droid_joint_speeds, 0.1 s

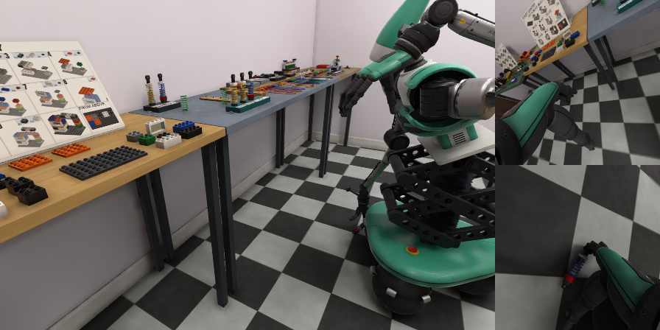R joints 20 11 -10 34 16 -31 126, 235 -290 59, 27 44 -86, -57 -65 -51, 96, tips 16 -36 106, 22 129 107, 3 130 108, -12 131 104, -30 124 85. L joints 108 136 -41 132 115 -78 17, 362 432 888, -1 -1 -100, -98 -19 1, 96, tips 15 12 123, 21 -106 124, 4 -106 125, -13 -107 122, -28 -104 102. Torso joints 13. Base. Camera 449 1136 1042, 28 -87 -41, -96 -29 -3

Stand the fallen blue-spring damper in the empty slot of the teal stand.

[-0.17, -0.02, -0.02, 0.45, -0.48, -0.37, 0.49, 0.00, 0.000, 0.000, 0.000, 0.000, 0.000, 0.000, 0.000, 0.000, 0.000, 0.000, 0.000, 0.000, 0.000, 0.000, 0.000, 0.01, 0.01, 0.00, 0.00, 0.00, 0.00, -0.01, 0.00, 0.000, 0.000, 0.000, 0.000, 0.000, 0.000, 0.000, 0.000, 0.000, 0.000, 0.000, 0.000, 0.000, 0.000, 0.000, 0.000, 0.000, 0.000, 0.00]
